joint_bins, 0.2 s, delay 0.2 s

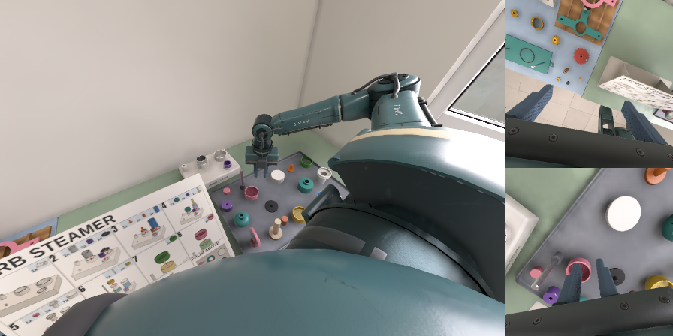R joints 93 75 -116 110 -98 67 -99, 387 -375 95, 1 0 -100, -71 -71 -1, 24. L joints -25 130 36 88 126 -95 21, 438 367 434, 0 0 -100, 0 -100 0, 110. Torso joints 448. Base. Head -43 46. Camera 88 -55 577, 51 -48 -72, -68 -73 0

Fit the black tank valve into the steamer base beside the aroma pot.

116 135 122 146 106 120 147 55 128 128 128 128 128 128 128 255 128 128 128 128 128 128
